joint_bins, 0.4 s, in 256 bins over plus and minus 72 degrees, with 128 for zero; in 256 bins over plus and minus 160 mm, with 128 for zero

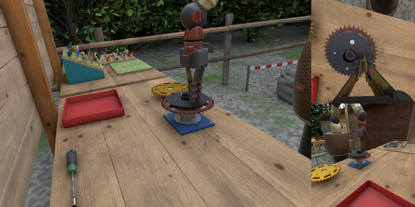R joints -14 34 32 74 0 39 -29, 660 160 128, 0 0 -100, -68 73 0, 7. Torso joints 393. Base. Camera 711 877 435, 12 -90 -41, -99 -9 -8

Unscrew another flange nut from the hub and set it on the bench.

128 128 128 127 128 129 38 0 128 128 128 128
